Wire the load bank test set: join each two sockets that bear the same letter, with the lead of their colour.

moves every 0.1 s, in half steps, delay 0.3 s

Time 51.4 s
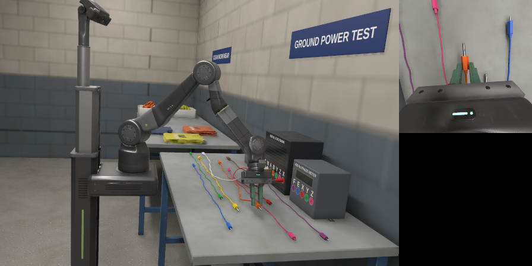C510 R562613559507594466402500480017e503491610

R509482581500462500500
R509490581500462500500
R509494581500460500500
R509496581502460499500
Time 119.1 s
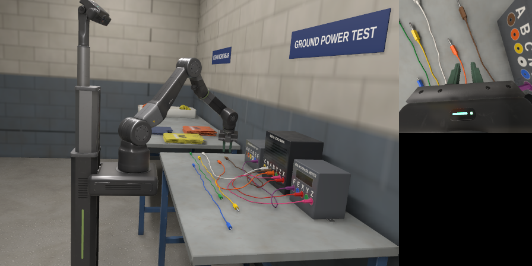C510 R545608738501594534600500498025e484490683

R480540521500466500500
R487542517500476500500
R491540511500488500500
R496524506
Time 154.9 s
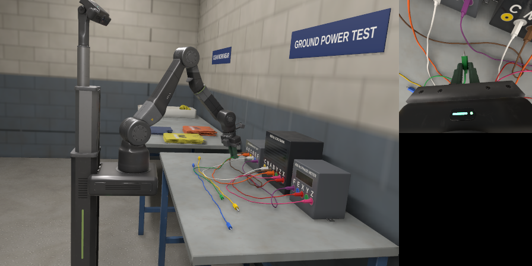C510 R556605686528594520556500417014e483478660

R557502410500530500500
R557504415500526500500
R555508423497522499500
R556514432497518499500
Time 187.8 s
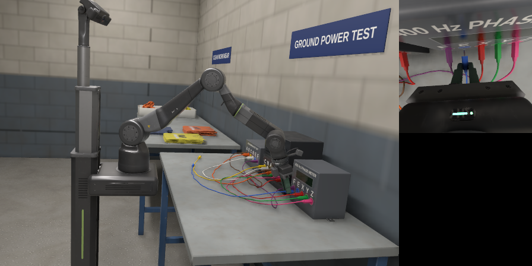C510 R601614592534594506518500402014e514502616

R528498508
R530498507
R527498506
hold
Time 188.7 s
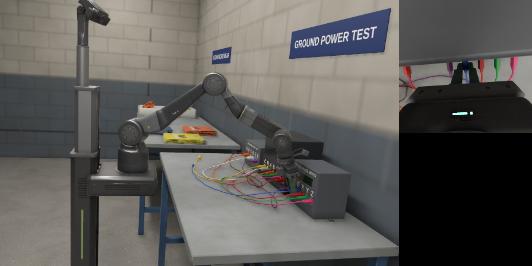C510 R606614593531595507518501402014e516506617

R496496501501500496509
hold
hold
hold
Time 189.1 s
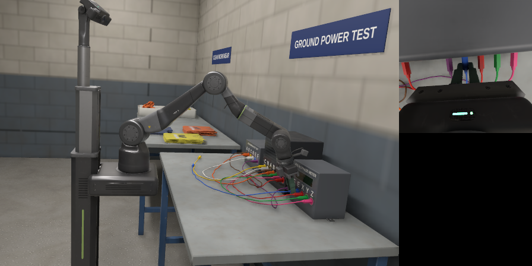C510 R606614593533594507518500402014e516504617

hold
hold
hold
R487474500
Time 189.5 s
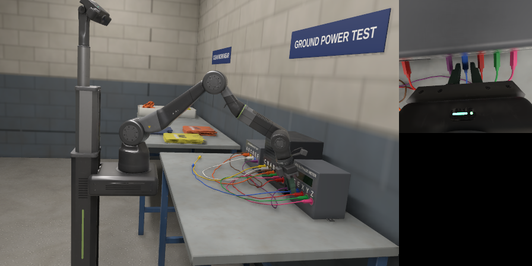C510 R606614592534594507518500402023e515504616

R473452500500500500503
R447444513500498500500
R429456533500496500500
R428472563500492500500
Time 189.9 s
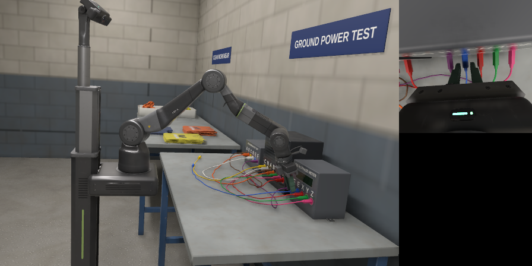C510 R603609592534594507518500402023e512500617

R433486587498488501500
R439496597498484501500
R442498601501480502500
R444500600501480502500
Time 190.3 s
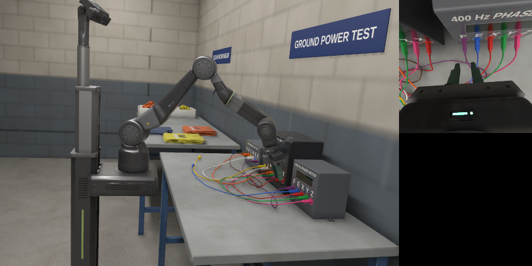C510 R587602607534594508525500403026e502487623

R444500600500480500500
R444500600500478500500
R444500600503478501500
R444500600503478501500
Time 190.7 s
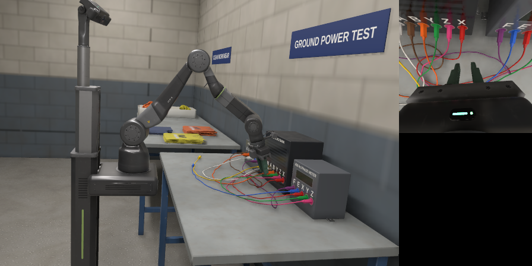C510 R577603626532594513538500407026e494481633

R443500598500480500500
R443500598500480500500
R444500600500478500500
R443500598500478500500
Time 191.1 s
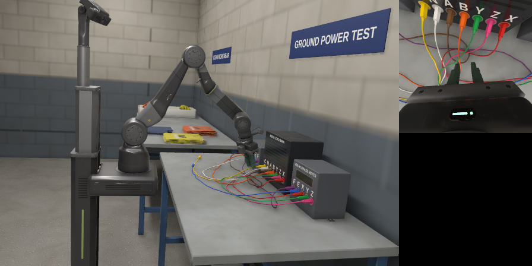C510 R566603648529594518552500415026e488477642

R443500598500480500500
R445500597503480501500
R443502598503478501500
R445500597500478500500
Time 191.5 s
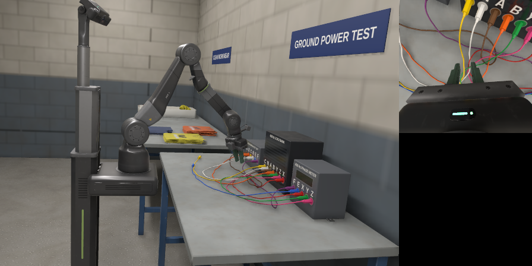C510 R553603672526594522566499425026e481475652

R443500598500480500500
R443500598501480502500
R443500598501478502500
R443500598502478499500
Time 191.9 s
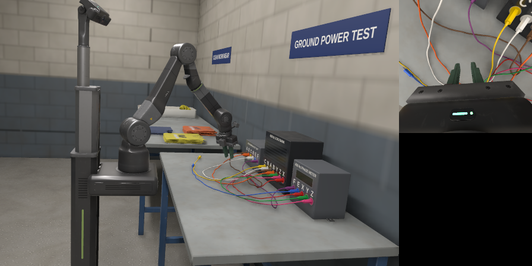C510 R543604691522594526576500435026e476474661

R443500596502480499500
R444500595500480500500
R444500595500478500500
R445500597503478501500
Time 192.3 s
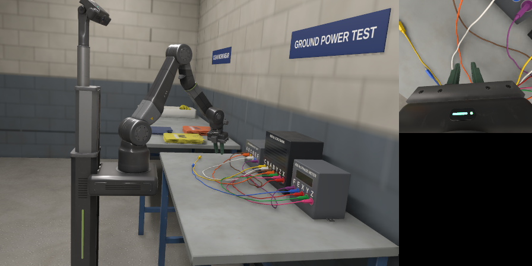C510 R531604713518594529585500448026e470475671

R444500595503480501500
R444504595500480500500
R446506595500480500500
R450514592502482499500
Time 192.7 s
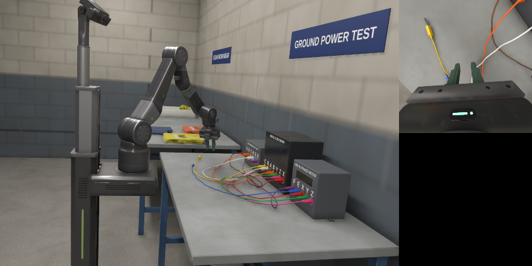C510 R520605735513594531592500461026e465478680

R456524586503486501500
R464540577503490501500
R475552567500494500500
R487554546
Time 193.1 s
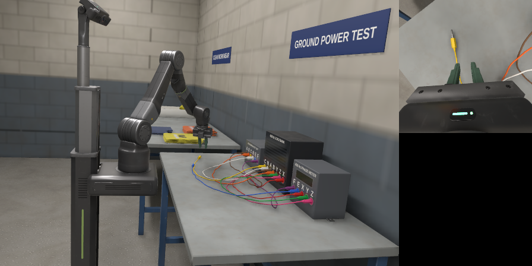C510 R509608755509594533597500474026e461483691

R497546524
R500524506
R500506500
hold
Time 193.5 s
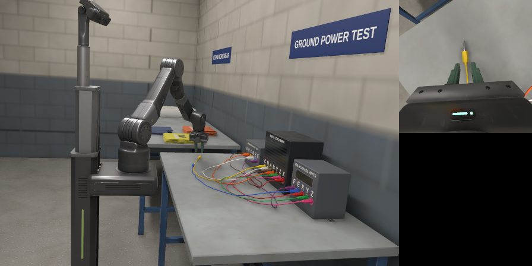C510 R506619766508594532597500477026e462493702

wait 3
R499498496
R500498494
hold
hold
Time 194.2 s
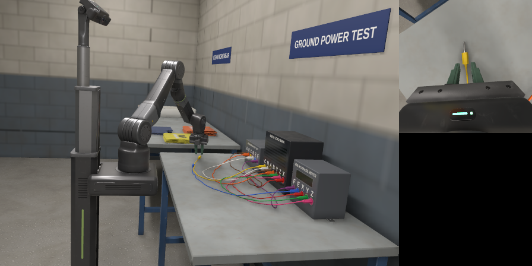C510 R506620766508594533597500476026e462493703

hold
R501516504502500499500
R501534510504500499500
R502538512
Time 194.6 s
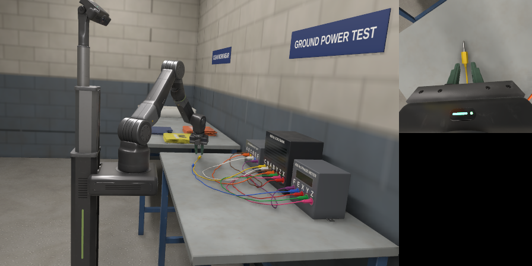C510 R506620766508594533597500476026e463493703

R501528508
R501516504
hold
hold
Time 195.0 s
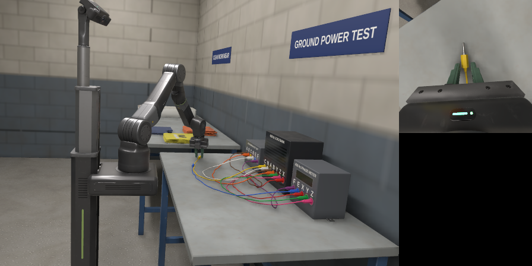C510 R507628768508594534597500476026e464498707

R499496496500500500474
hold
R497498499
hold
hold
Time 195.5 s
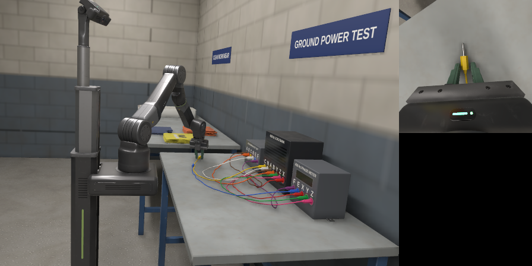C510 R507628769508594534597500476018e465499707

hold
R497476490
R496450482500502500500
R498422480500512500500
R502412480500522500500
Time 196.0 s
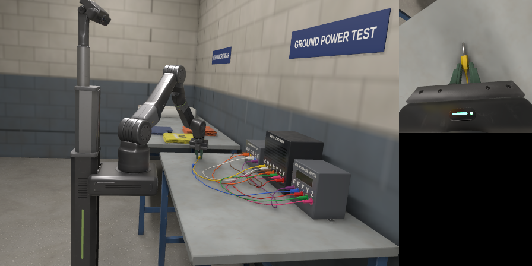C510 R507628769508594534597500476017e464498706

R522424476500530500500
R543448470500534500500
R559468467500536500500
R566478462500536500500
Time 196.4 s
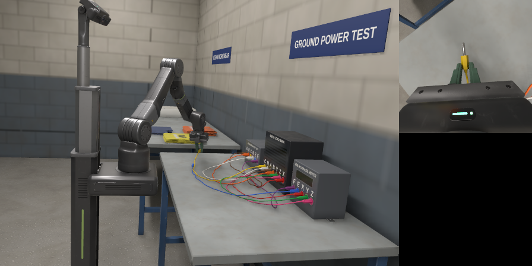C510 R508610764513594532593500463017e460487697

R567486462500536500500
R567492462500536500500
R570496463500536500500
R570498463500536500500
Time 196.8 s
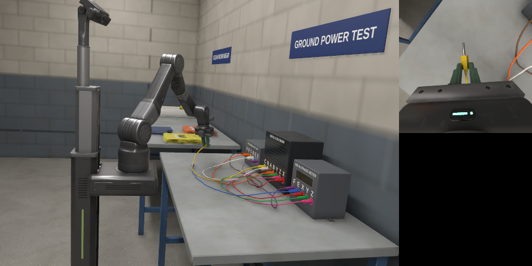C510 R520605757520594528581500442017e464485693

R568498463499536498500
R568500463499536498500
R569504465500536500500
R569506465502536499500
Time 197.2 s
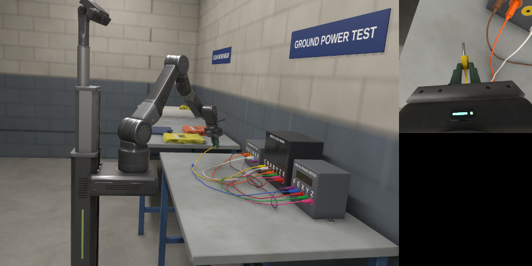C510 R535605749526594522563501422017e470487691

R570508469501536497500
R569512472499536498500
R567520479500530500500
R564526484500524500500
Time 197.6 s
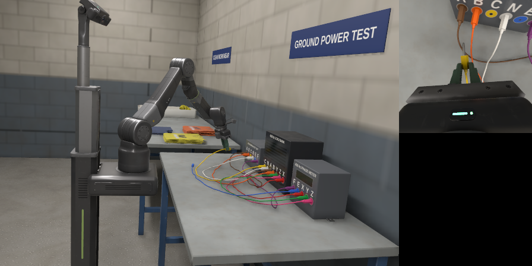C510 R551606742532594514539501408017e478491691

R550528492500514500500
R535526499
R517514501
hold
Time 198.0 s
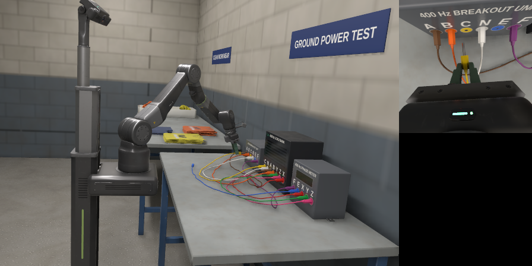C510 R565611738534594507519500402017e486500693

hold
R497498499
hold
hold
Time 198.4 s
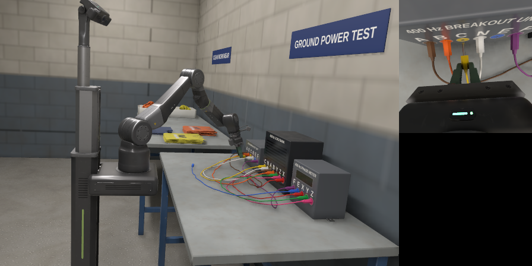C510 R569614738534594507519500402017e488502694

hold
R497498499
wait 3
R506496500499502498500
R515494501
R521494502500502500500
R526496502500502500500
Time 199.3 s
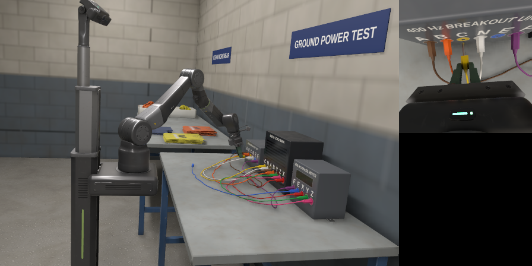C510 R569614738534594506518500402017e488503694

R529498505
R531498505
R535498505
R540496506
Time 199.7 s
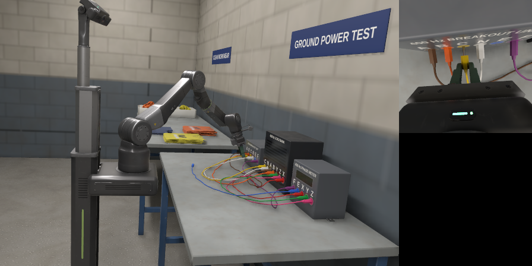C510 R573614739534594506517500401017e491506695

R538496507
hold
hold
R508496499
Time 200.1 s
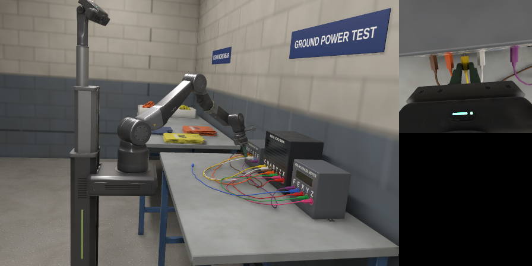C510 R578614740532594505517499402017e494509695

R499496498
R497496497
R499496496501502496510
R499496496501502496509
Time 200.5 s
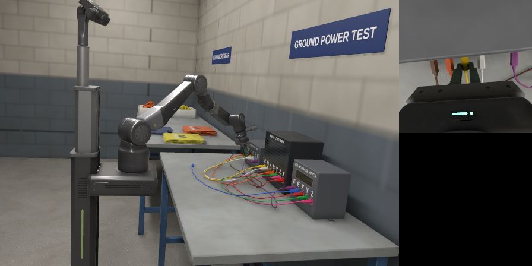C510 R578614740533594505518500402017e493508695

hold
hold
hold
R497498499500500500500
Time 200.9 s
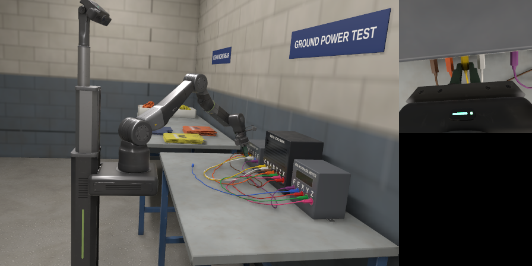C510 R578614740535594506517500402027e493508695

hold
hold
hold
hold
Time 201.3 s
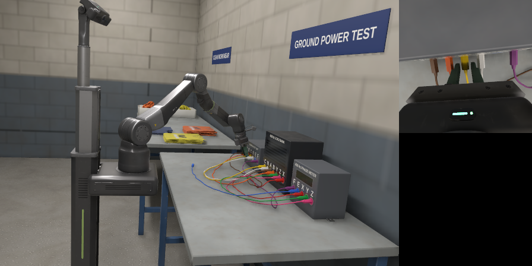C510 R578614740535594506517500401026e493508695

R488476495
R474454491500498500496
R447444485500488500500
R424454478500478500500
R419472476500470500500
R424488474501466502500
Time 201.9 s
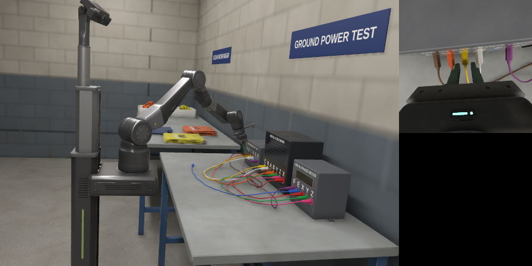C510 R572607739535594507521500402026e488500692

R430496472501464502500
R430498472500462500500
R428498471500462500500
R428498471500464500500
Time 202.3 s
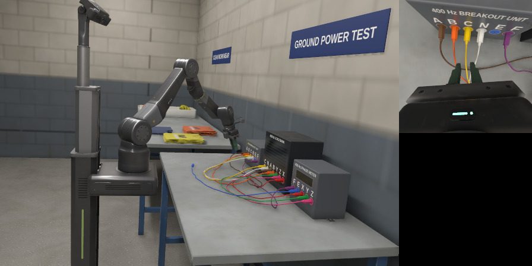C510 R555603734532594515544500410022e479488685

R428500471498464501500
R428502471499462503500
R428502471501462502500
R430500470500462500500
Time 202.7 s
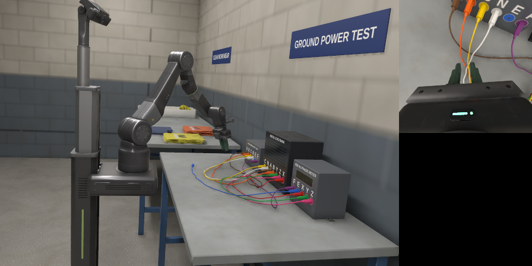C510 R540603728527594523567499426022e472480680

R428500471498462501500
R428502471500464500500
R428506471501464502500
R428510473499462503500
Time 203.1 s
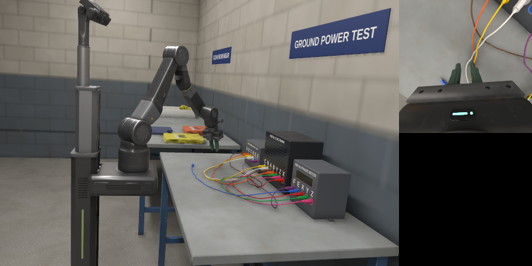C510 R522604722518594530587499451022e466475675

R429516475498462501500
R429524476500462500500
R434540485500466500500
R444554495500472500500
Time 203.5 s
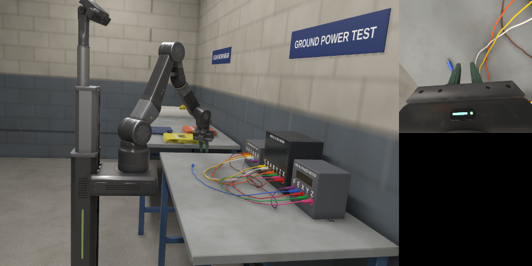C510 R509606717510594533596500473022e462472671

R465556503498482501500
R488546508500492500500
R498526507
R501508502
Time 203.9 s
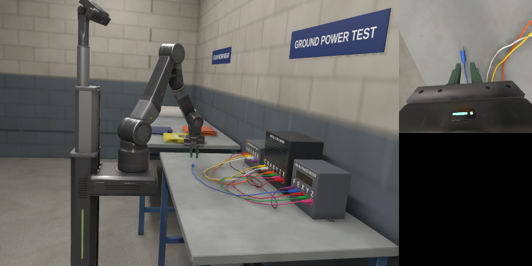C510 R497617716503594534600499493022e464475677

R499498498501500502500
hold
hold
R499518504500498500500
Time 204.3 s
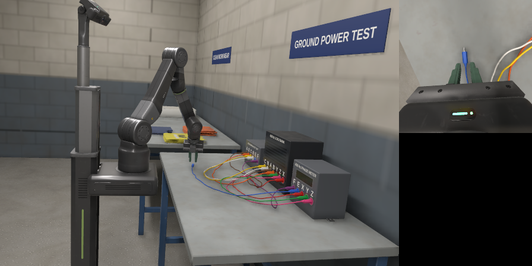C510 R497620717502594534600500494022e466478680

R500536513
R499540515
R499530511
R499516504
